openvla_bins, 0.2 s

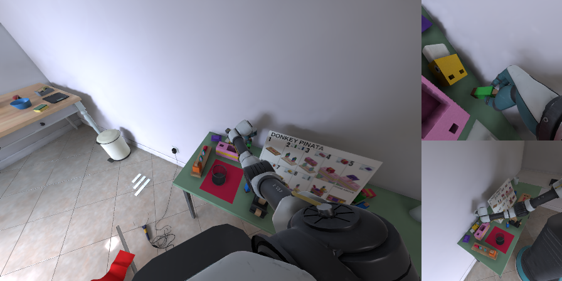R 257 1 930, 34 71 62, 28 -70 66, 10, tips 15 29 124, 15 62 126, 6 45 63, -10 41 57, -21 40 52. Base. Head -25 46. Camera 769, 0 -69 -72

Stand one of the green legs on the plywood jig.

125 120 105 128 121 118 0 128 128 128 128 128 128 128 128 128 127 129 127 128 129 127 128 128 128 128 128
